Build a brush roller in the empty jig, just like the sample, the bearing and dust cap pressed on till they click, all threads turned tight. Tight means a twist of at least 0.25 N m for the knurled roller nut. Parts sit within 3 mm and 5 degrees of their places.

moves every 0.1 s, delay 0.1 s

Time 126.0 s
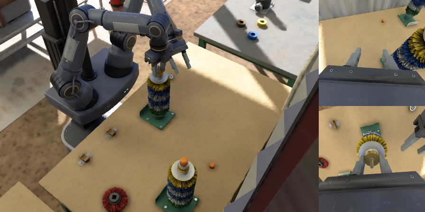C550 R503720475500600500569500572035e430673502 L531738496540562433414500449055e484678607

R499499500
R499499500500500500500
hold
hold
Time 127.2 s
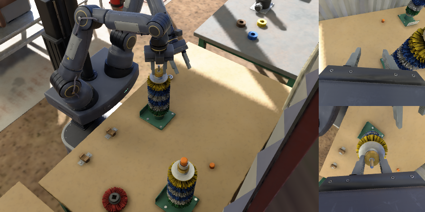C550 R503720475500600500600500498035e434676509 L531738496540562433414500449055e484678607

R498499500500558500500
R498499500500558500500e512512515
R499499500500558500500
R499499500500558500500
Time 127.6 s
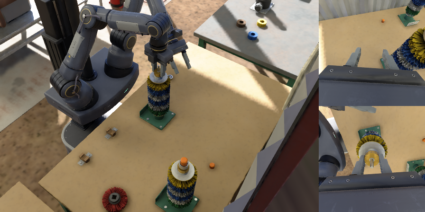C550 R503720475500600500567500425035e438680515 L531738496540562433414500449055e484678607

R498499499500558500500
R498499499500558500500
R498499500500559500500
R498499500500558500500e509509505
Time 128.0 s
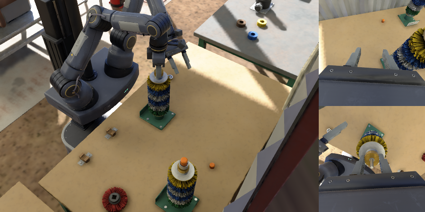C550 R503720475500600500489500401035e443685519 L531738496540562433414500449055e484678607

R498499500500557500500e503503501
R498499500500558500500e502501500
R499499500500559500500e501499499
R499499500500560500500e502501499
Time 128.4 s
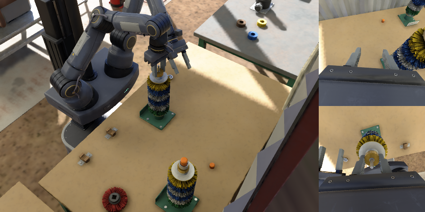C550 R503720475500600500420500440035e445687521 L531738496540562433414500449055e484678607

R498499500501558500500e501500499
R498499500501557500500e501500499
R498499500500558500500e502501500
R499499500501558500500e501500499
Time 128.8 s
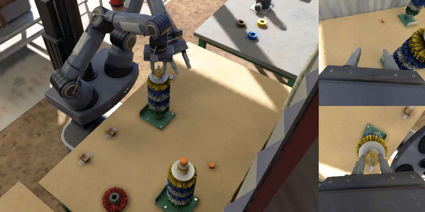C550 R503720475500600500402500520035e445687521 L531738496540562433414500449055e484678607

R499499500501559500500e499498498
R499499500501557500500e500500499
R498499500500557500500e500500499
R499499500500556500511
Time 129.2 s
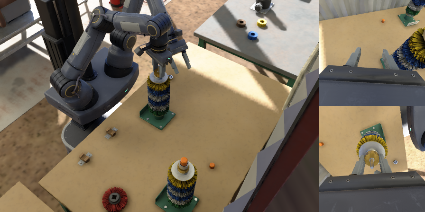C550 R503720475500600500447500585035e445687521 L531738496540562433414500449055e484678606

R498499500500542500500
R499499500500523499500
R498499500500505499500
R498499500500489500500
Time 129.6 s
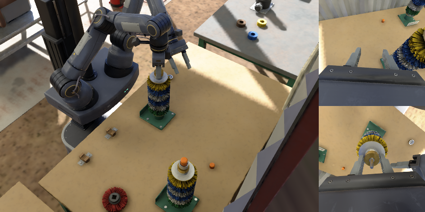C550 R503720475500600500504500600046e447689522 L531738496540562433414500449055e484678606

R499499500500469500500
R499499499500453500500
R499499499500444500500
R498499500500441500500
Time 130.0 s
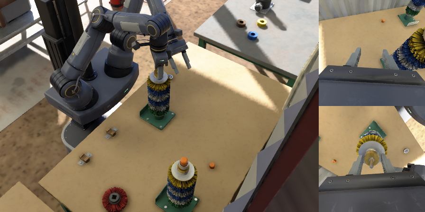C550 R503720475500600500468500595046e444686520 L531738496540562433414500449055e484678606

R499500500500441500500
R498500500500441500500e486486486
R499499499500443500500
R498499499500442499500
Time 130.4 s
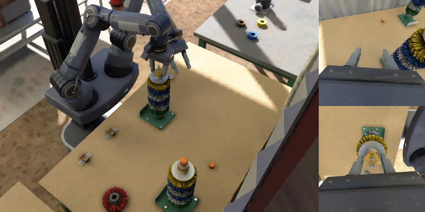C550 R503720475500600500408500539046e439681516 L531738496540562433414500449055e484678607

R499499500500443499500
R499499501500442500500
R499499500500441500500
R498500499500443500500e495495493
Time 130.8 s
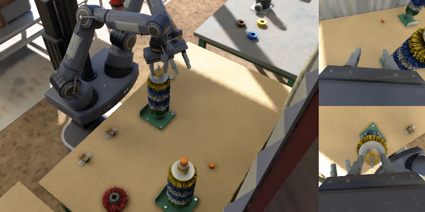C550 R503720475500600500409500458046e434676510 L531738496540562433414500449055e484678607

R498499499500442499500e499499500
R499499501500441499500e501501504
R499500500500442500500e500500499
R498500500500442500500e500500499
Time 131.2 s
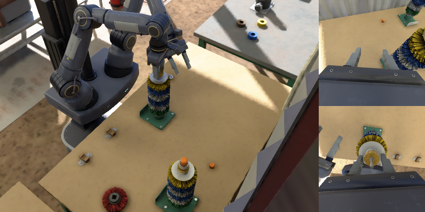C550 R503720475500600500469500405046e433675508 L531738496540562433414500449055e484678606

R498499499500442500500e500500500
R499499500500441500500e500500500
R499499500500442500500e500500499
R499500500500441500500e500500499
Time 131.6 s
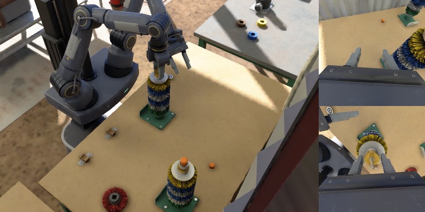C550 R503720475500600500549500413046e433675508 L531738496540562433414500449055e484677606

R498499500500441499500e499500499
R498499500500442500500e500500500
R498499500500443500500e501501501
R499500499500442500500
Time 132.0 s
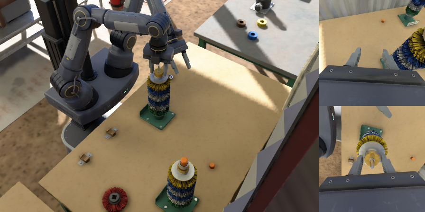C550 R503720475500600500598500478046e433675508 L531738496540562433414500449055e484678607

R499500500500441500500e495495490
R499499499500445500482
R499499500500460500500
R499499500500477500500
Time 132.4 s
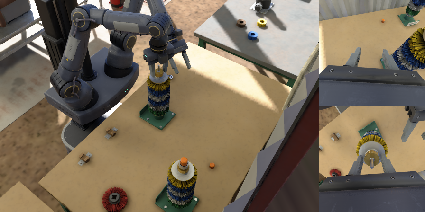C550 R503720475500600500583500556046e431673504 L531738496540562433414500449055e484678606

R498499500500490500500
hold
hold
R499499500500500500500
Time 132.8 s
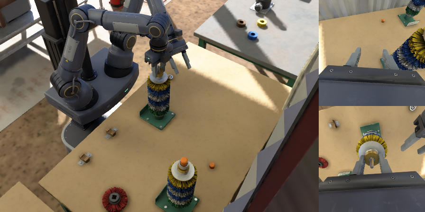C550 R503720475500600500569500573035e430673502 L531738496540562433414500449055e484678606

R499499500500500500490
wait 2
R498499500500506500500
R498499500500514500500
R498499500500531500500
R499499500500547500500e508507515
